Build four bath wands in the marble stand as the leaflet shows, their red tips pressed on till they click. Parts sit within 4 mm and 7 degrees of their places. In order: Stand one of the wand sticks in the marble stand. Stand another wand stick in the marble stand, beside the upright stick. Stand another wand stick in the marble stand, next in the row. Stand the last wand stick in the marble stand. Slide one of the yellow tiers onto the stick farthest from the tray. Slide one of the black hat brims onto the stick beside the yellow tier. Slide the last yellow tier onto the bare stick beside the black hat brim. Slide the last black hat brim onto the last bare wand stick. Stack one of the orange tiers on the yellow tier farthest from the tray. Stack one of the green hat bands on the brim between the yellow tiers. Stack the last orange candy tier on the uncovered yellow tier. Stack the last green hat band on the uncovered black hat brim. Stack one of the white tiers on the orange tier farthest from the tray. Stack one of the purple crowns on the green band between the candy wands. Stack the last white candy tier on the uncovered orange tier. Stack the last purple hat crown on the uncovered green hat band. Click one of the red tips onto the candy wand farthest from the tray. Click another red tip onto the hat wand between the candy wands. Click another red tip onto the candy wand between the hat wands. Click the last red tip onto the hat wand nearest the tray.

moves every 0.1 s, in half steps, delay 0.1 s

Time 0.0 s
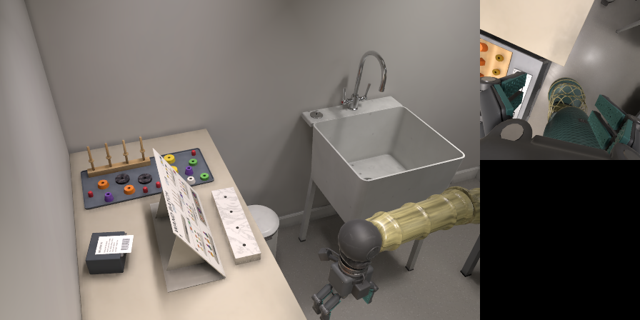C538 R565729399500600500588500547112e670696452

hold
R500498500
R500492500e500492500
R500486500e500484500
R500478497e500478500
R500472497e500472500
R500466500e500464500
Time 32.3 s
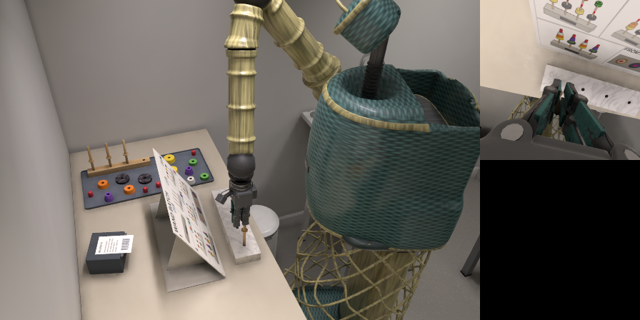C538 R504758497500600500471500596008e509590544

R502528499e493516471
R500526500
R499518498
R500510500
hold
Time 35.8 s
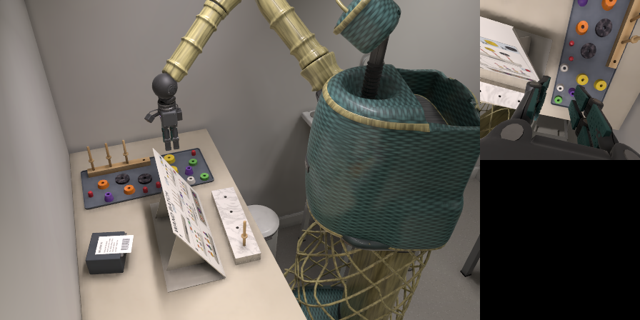C538 R433739582501600499471501596046e507610643

R404516550e464544506
R403516549e461544500
R403516549e461546498
R406518550e459548494
R406520550e458550491
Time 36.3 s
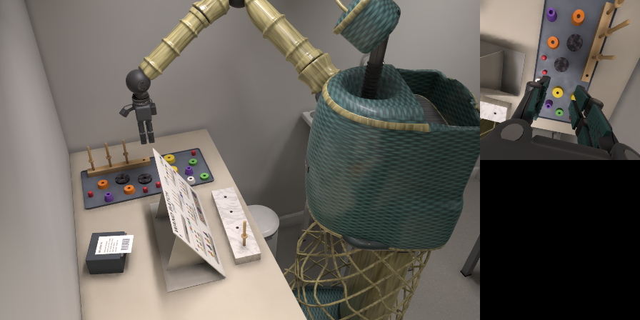C538 R407744596501600499471501596046e497623644

R404524546e454554488
R405526543e453556484
R414530538e456556481
R427530528e460552479
R449522518
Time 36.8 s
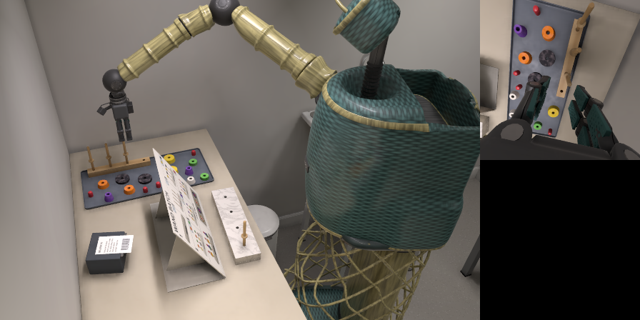C538 R383751607501600499471501596046e485639640

R469514508
R486506501
hold
R500500496
hold
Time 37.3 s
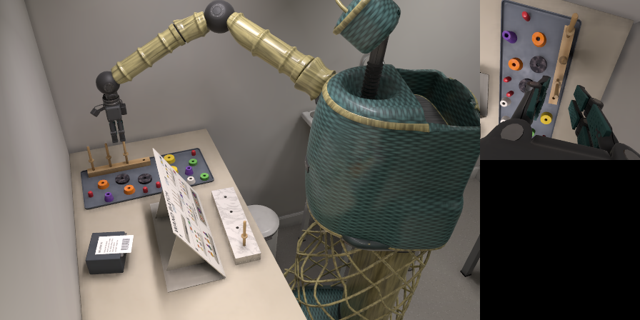C538 R378753609500600500471500596046e482641638

R500500500
hold
R502508499500500500484
R502524495
R502538493
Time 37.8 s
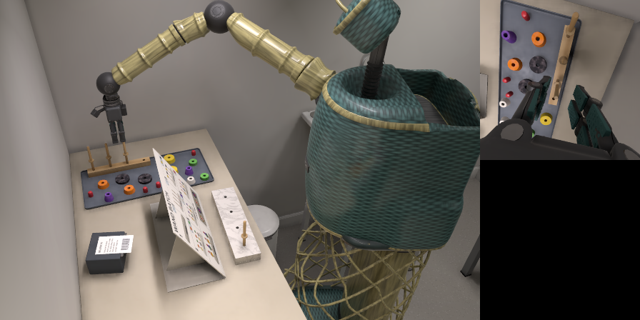C538 R379756608500600500471500596029e481643638

R500542496
R502538499
R502528499
R499514498
hold
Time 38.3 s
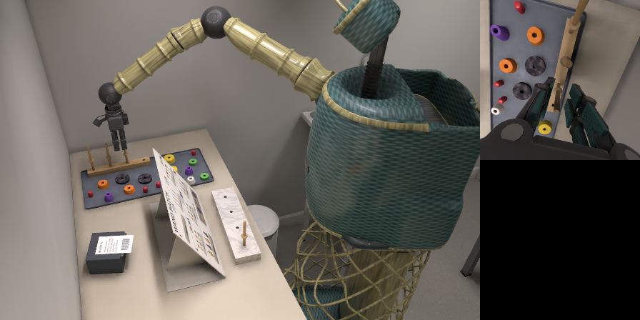C538 R379765608500600500471500596030e479647637

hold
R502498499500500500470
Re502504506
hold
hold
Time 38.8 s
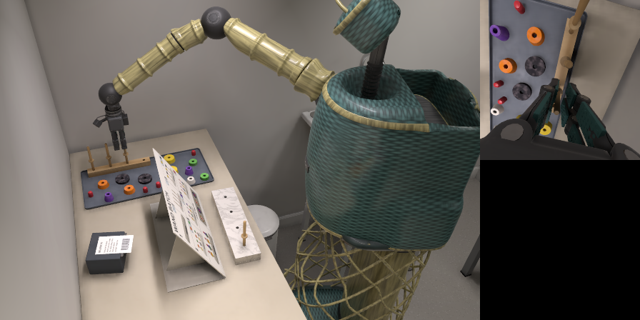C538 R379765608500600500471500596009e479647637

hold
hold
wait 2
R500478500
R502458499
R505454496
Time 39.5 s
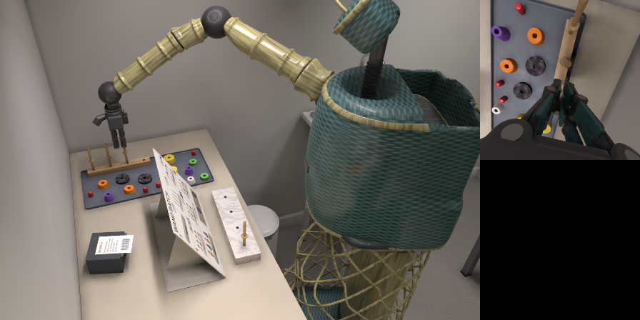C538 R379760608500600500471500596008e480645638

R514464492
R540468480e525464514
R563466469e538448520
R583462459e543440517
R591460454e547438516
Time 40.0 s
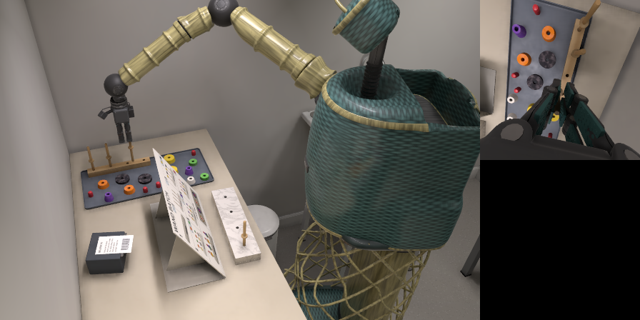C538 R391751602499600500471500596009e488632641

R595462452e546440514
R596466454e547442510
R596470454e545446506
R597472451e542450503
R598476449e540450499
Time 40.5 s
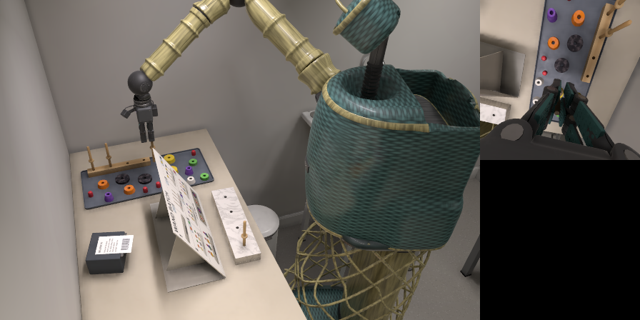C538 R418742590499600500471500596008e502616644

R597482447e536454494
R597490447e532458489
R597496447e526460485
R597502445e519464478
R595508441e514466469
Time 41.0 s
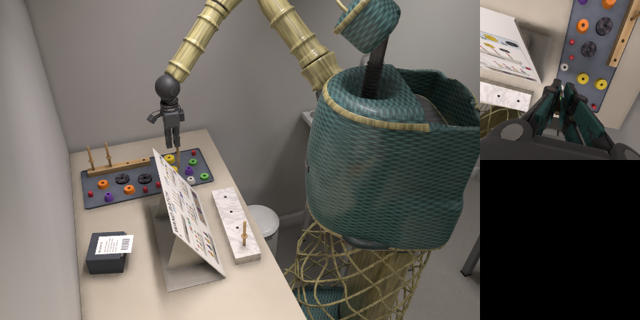C538 R445740575500600500471500596008e510604639

R590512435e505468457
R585512430e499468447
R583514427e493470438
R582516425e490472431
R579516422e486472420
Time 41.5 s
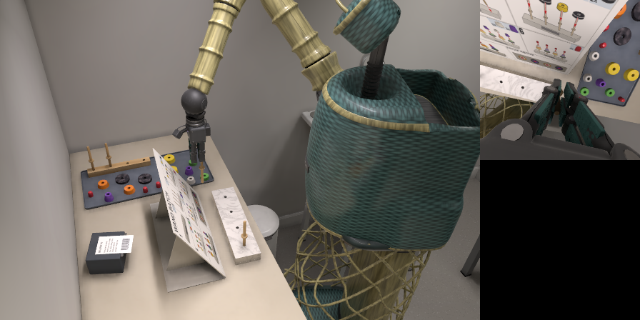C538 R469744557500600500471500596008e510594623

R576516419e485474411
R571520417e482478400
R566522412e483484391
R561522408e485490384
R554522408e486494381
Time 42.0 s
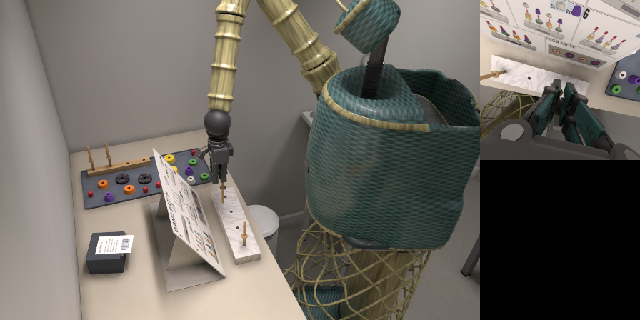C538 R488749534500600501471499596008e506588592

R543522412e488500391
R534520422e491506407
R522516442e492508436
R513510463e494506462
R504504483e496504484
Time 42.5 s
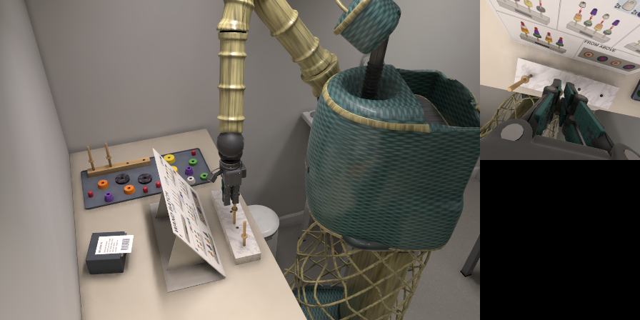C538 R496754516500600500471500596008e504588569

R500500494e499502496
Re499502503
hold
R502500499
R508506505
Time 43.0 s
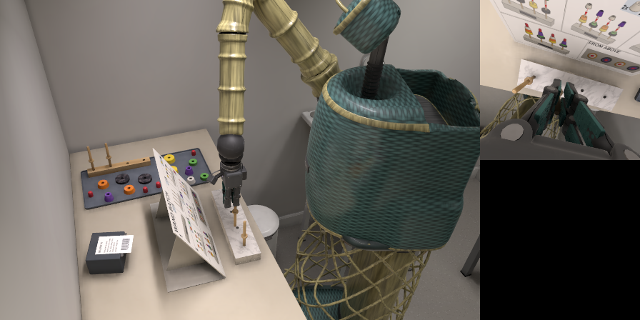C538 R496754515500600500471500596008e504589569

R514512508
R510516505
R505518502
R502526499
R500530500e493512455
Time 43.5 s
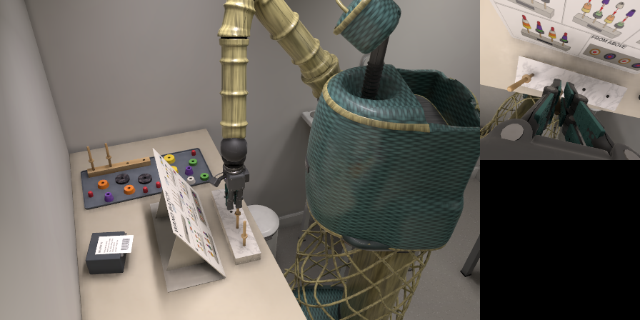C538 R498759516500600500471500596008e504590561

R500528500e495512459
R500522500e497510465
R502512499501498502500e500506478
Re501502491
R500500500500500500500
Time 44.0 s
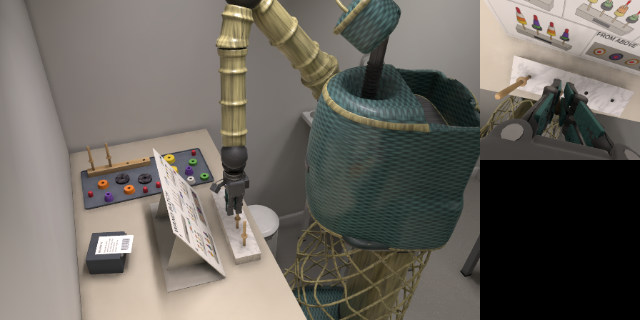C538 R498764516500600500470500595008e503592554

hold
R500500500
R500500500500500500523
hold
hold
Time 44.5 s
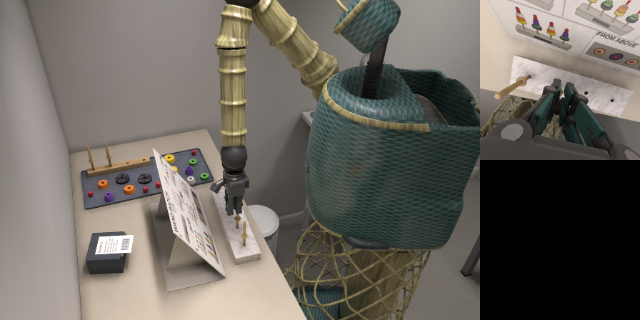C538 R498764516500600500470500596025e503592555

R500500500
R500496500
R500478500
R496456501
R483434511
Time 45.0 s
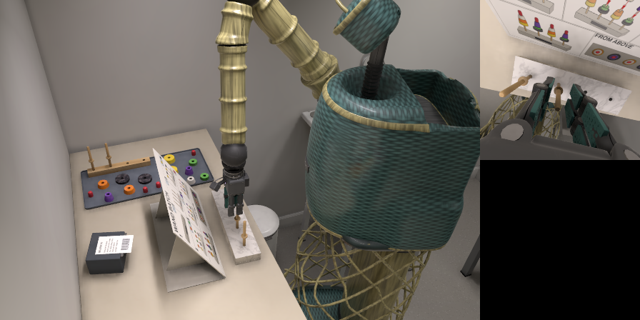C538 R498759516500600500470500596032e504590562

R465424525
R446434543e506496642
R433454560e500510633
R428468569e502516620
R428478575e505518607
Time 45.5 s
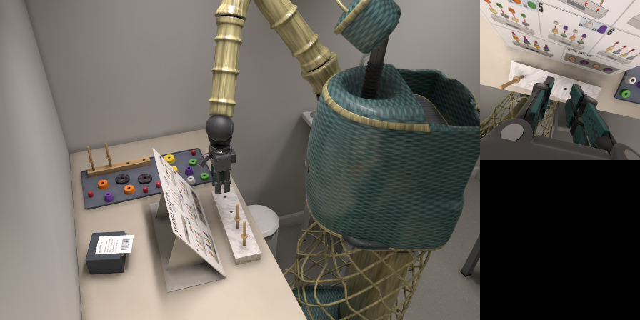C538 R483743529500600500470500595032e506589598

R430482579e508520598
R431486581e510522591
R431488581e510524582
R431490581503500501514e510524575
R431492581e510526569
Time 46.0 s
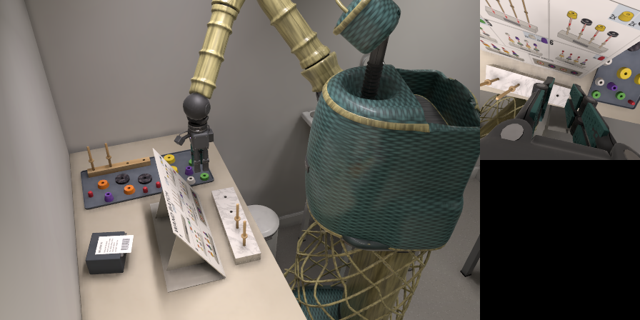C538 R464739551500600500470501595034e508596624

R430494579e510528563
R427496578e505530558
R425496578
R422498575
R419500568
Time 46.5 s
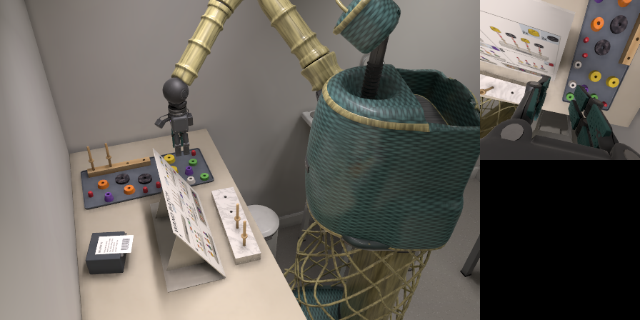C538 R444737572500600500470500595046e510605640

R413506558e479538523
R407512549e469542514
R402516540e461542500
R399516533e455542490
R399516528e454544486
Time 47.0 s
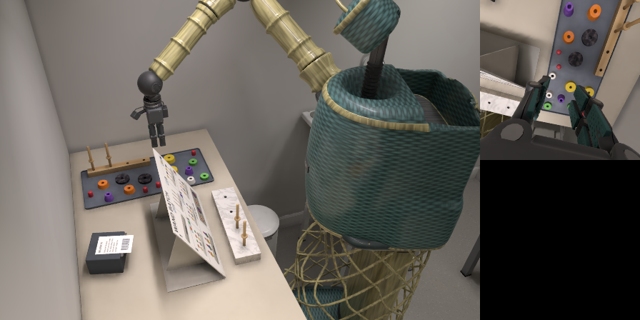C538 R419740585501600500470500595046e501617643

R399516529e452544482
R400518530e452546482
R398518531e452550480
R399520533e453554478
R401520532
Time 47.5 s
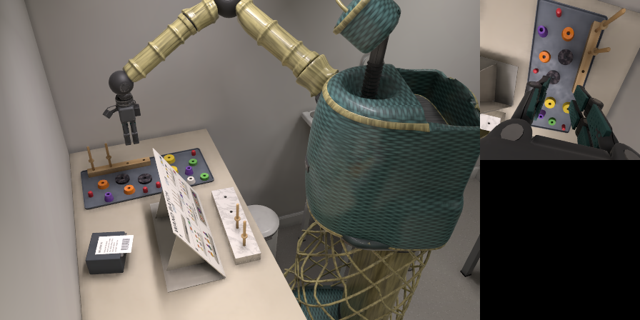C538 R391745594501600500470500595046e487631638

R400522530
R403522527
R412524522e455566466
R425524516
R448520510
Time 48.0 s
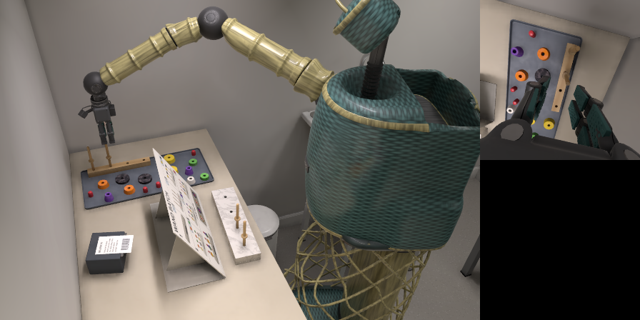C538 R366751602501600500470501595046e474648629

R469514503
R487506499
hold
R499498496
hold
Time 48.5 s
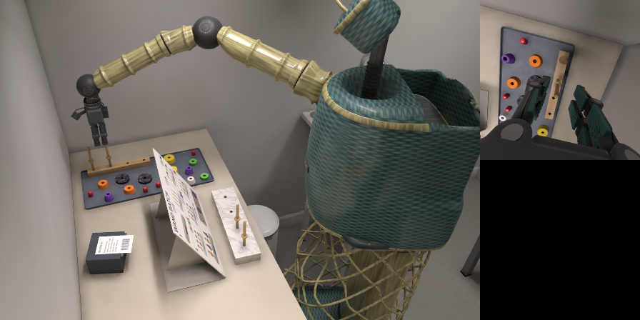C538 R362753602500600500470500595046e472652626

R502502499500500500484
R501516497
R500532496
R500544496
R499544498
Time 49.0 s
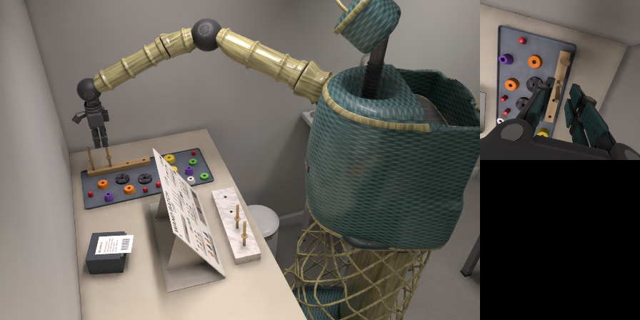C538 R362759602500600500470500595030e471655625

R501534497
R502520499
hold
R502502499
R501500497500500500470
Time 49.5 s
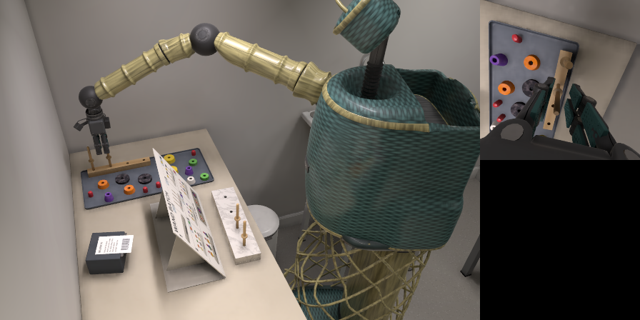C538 R362765601500600500470500595030e470658625

hold
hold
R500498500
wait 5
R501498497
hold
hold
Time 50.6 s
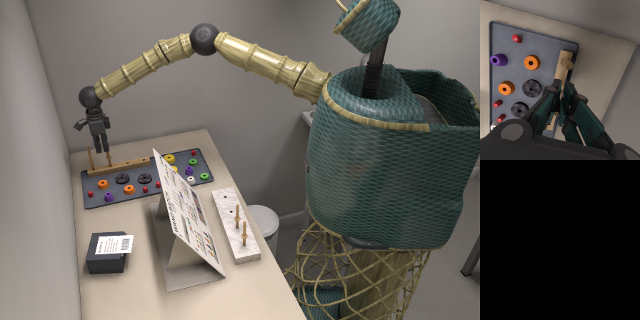C538 R362765601500600500470500595008e470658625

hold
R501478497
R501460497e510482509
R504456499
R513466495
R535470486
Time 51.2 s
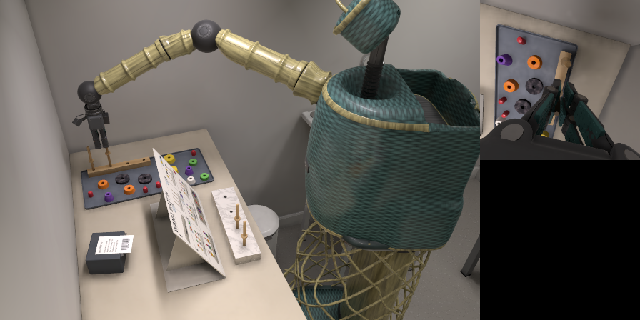C538 R363757601500600500470500595008e472653626

R560470477
R583468470500500500500
R594466465e548430535
R598470464e548438535
R596474465e547440527
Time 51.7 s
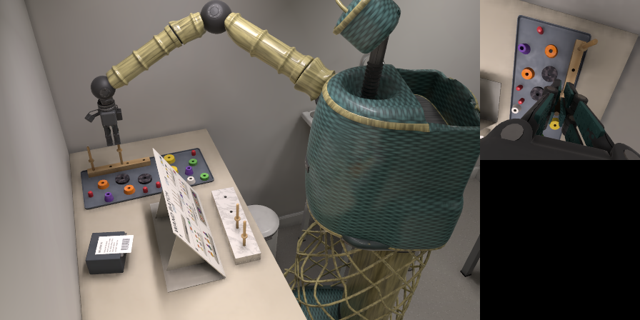C538 R382749594499600501470499595008e484634635

R598476466e545444523
R600478465e547446520
R602484464e546450519
R601488467e542454514
R602494469e540458510
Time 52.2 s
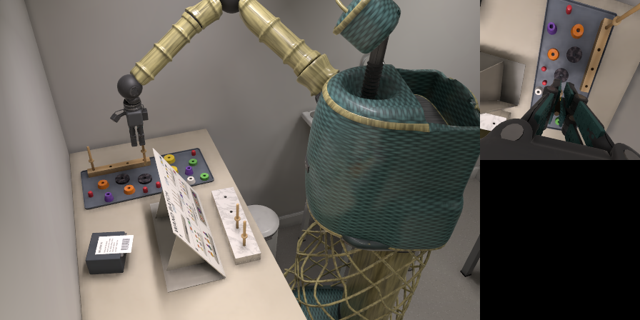C538 R410744585499600500470499595008e496619640

R602498471e537460507
R602504471e534464506
R602506471e532466500
R602508471e531466497
R601504467e527466492
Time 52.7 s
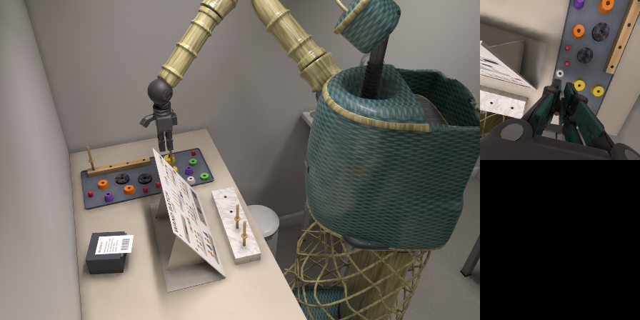C538 R438744577499600500470500596008e506608640

R597504458e520464479
R592502449e513464467
R586504439e503466454
R580508430e494468440
R576514425e485472429
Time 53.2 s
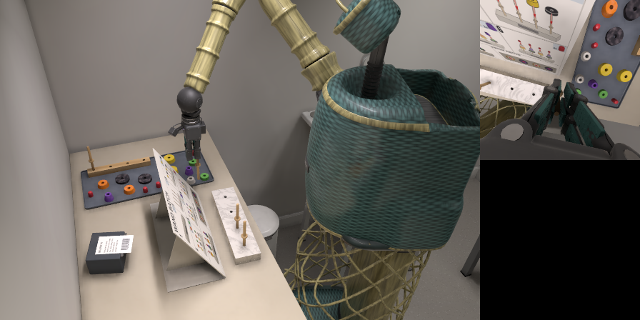C538 R464746564499600501470499596008e509598629

R573518424e481474419
R571520423e480478409
R568520422e480480400
R560520427e482484404
R548518436e485490413
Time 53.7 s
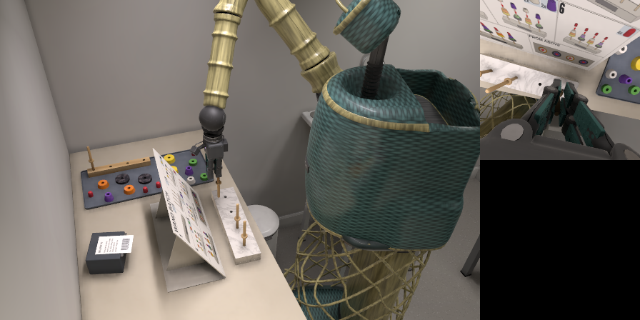C538 R483751543500600501470499596008e504591601

R531514453
R517508472
R508504486
hold
R499500498
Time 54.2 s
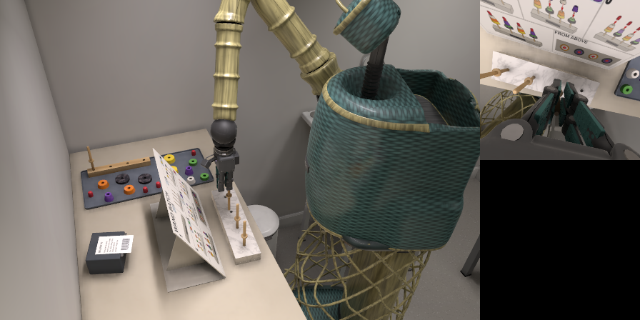C538 R490754535500600500470500596008e503590591

hold
hold
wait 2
R498500501
hold
hold
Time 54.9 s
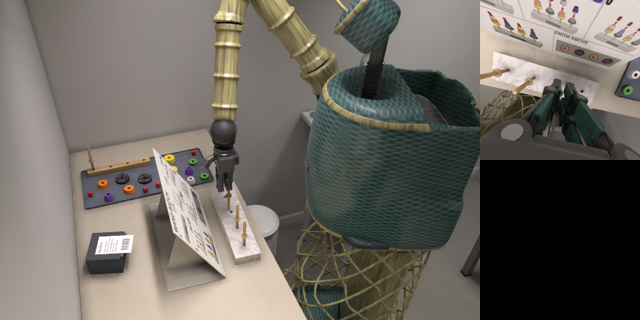C538 R489754535500600500470500596008e503591591

hold
R508504505
R515508511
R512512508
R505514502
R502516499500500500500
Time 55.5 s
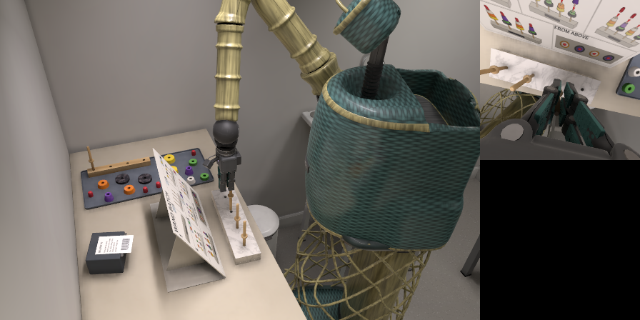C538 R492756536500600500470500596008e503590588

R500516500e490506485
R502522499e486510475
R500528500
R500526500
R500518500
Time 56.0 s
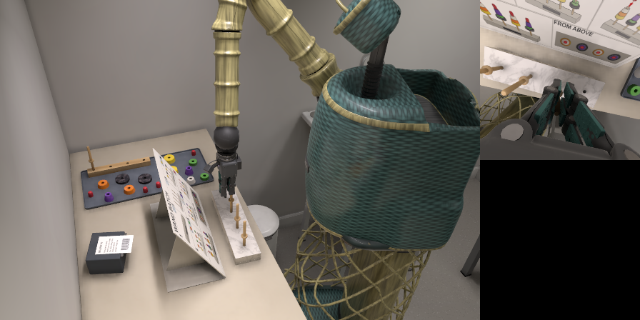C538 R492762536500600500470500596008e499593580

R502508499
hold
hold
hold
R499500498500500500523
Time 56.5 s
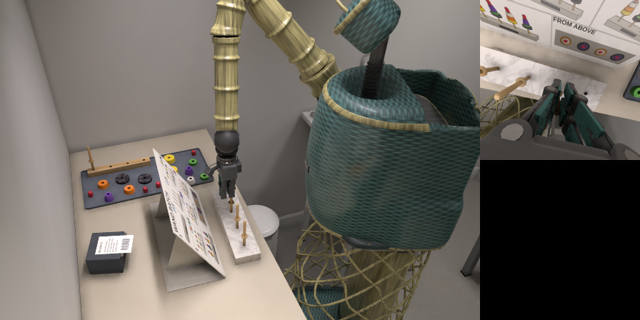C538 R492764536500600500470500596008e499593577

hold
hold
hold
R500496500
R500478500
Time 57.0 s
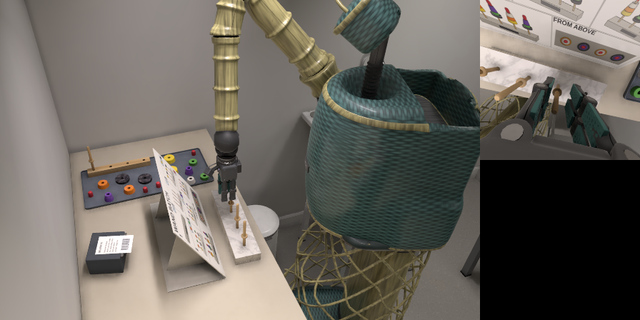C538 R492763536500600500470500596031e499593578

R499456503
R490432513e533482612
R477416524e541486638
R457422538e542496640
R442438550e534510626
